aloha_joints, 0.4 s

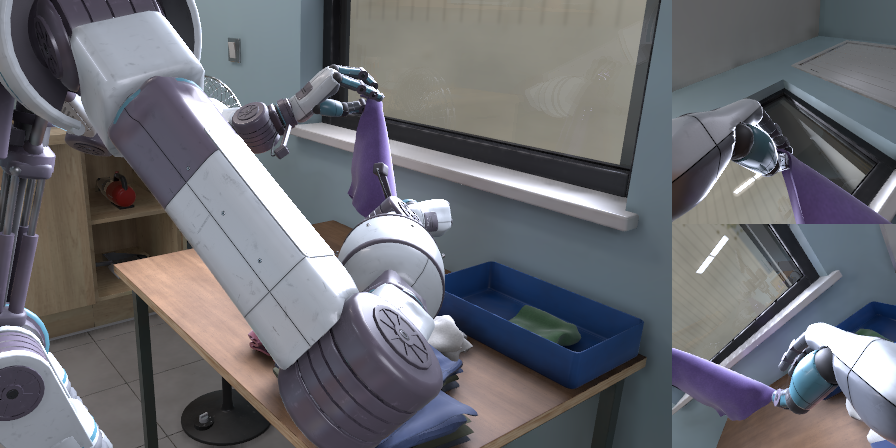R joints 26 55 -39 124 2 -25 129, 613 -109 249, 33 89 -30, 93 -36 -2, 35, tips 21 30 154, 30 86 154, 6 86 155. L joints 50 53 -56 128 116 37 -86, 660 70 451, 94 -31 -18, -7 33 -94, 0, tips 21 -48 154, 30 -68 156, 6 -65 155. Torso joints 537. Base. Camera -205 -988 619, 56 77 -31, 81 -59 2
[0.869, 0.926, -0.985, 2.234, 2.022, 0.644, -1.499, 0.00, 0.021, -0.048, 0.154, 0.030, -0.068, 0.156, 0.006, -0.065, 0.155, 0.458, 0.956, -0.684, 2.165, 0.039, -0.433, 2.251, 0.30, 0.021, 0.030, 0.154, 0.030, 0.086, 0.154, 0.006, 0.086, 0.155, 0.537, 0.000, 0.000, 0.000]

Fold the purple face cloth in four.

[0.878, 1.005, -0.945, 2.211, 1.875, 0.433, -1.196, 0.00, 0.022, -0.064, 0.149, 0.029, -0.055, 0.152, 0.006, -0.060, 0.153, 0.704, 1.035, -0.919, 2.041, 0.219, -0.208, 2.181, 0.30, 0.021, 0.030, 0.154, 0.030, 0.086, 0.154, 0.006, 0.086, 0.155, 0.537, 0.000, 0.000, 0.000]
